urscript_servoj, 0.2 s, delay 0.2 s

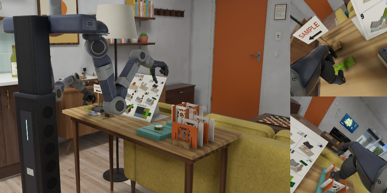R joints 41 19 -25 122 5 -75 5, 513 -326 281, 43 -11 -90, 87 -23 44, 70, tips 14 4 124, 24 90 125, 6 89 125, -10 41 66, -22 39 59. L joints 7 21 13 75 15 -64 -27, 562 276 30, -1 -8 -100, -100 9 0, 28, tips 16 -17 107, 16 -76 107, 6 -44 75, -10 -40 66, -21 -39 60. Torso joints 630. Base. Camera -1028 -1157 523, 84 51 -20, 52 -85 0
servoj([0.7104, 0.3319, -0.4382, 2.1209, 0.0945, -1.3121, 0.0855]) # right
rq_move(69) # right
set_thumb([0.014, 0.004, 0.124]) # right
set_index([0.024, 0.090, 0.125]) # right
set_middle([0.006, 0.089, 0.125]) # right
set_ring([-0.010, 0.041, 0.066]) # right
set_little([-0.022, 0.039, 0.059]) # right
servoj([0.1197, 0.3752, 0.2293, 1.3125, 0.2692, -1.1230, -0.4740]) # left
rq_move(182) # left
set_thumb([0.016, -0.017, 0.107]) # left
set_index([0.016, -0.076, 0.107]) # left
set_middle([0.006, -0.044, 0.075]) # left
set_ring([-0.010, -0.040, 0.066]) # left
set_little([-0.021, -0.039, 0.060]) # left
set_torso([0.630])
set_base([0.000, 0.000, 0.0000])

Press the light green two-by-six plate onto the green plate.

set_thumb([0.015, 0.004, 0.124]) # right
set_index([0.024, 0.089, 0.125]) # right
set_little([-0.022, 0.040, 0.059]) # right
servoj([0.1199, 0.3588, 0.2308, 1.2309, 0.2841, -1.0267, -0.4987]) # left
set_index([0.016, -0.077, 0.107]) # left
set_little([-0.022, -0.040, 0.059]) # left
